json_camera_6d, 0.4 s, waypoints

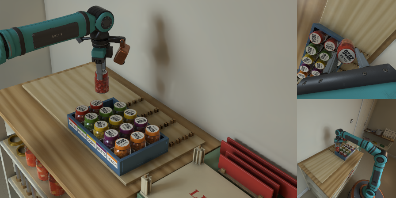R -186 -102 1565, -3 85 53, 11 -52 85, 49. Camera 946, 3 -85 -53
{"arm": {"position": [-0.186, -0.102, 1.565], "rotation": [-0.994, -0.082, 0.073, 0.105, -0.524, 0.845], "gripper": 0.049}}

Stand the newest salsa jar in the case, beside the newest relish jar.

{"arm": {"position": [-0.149, -0.085, 1.540], "rotation": [-0.994, -0.080, 0.075, 0.106, -0.522, 0.847], "gripper": 0.039}}
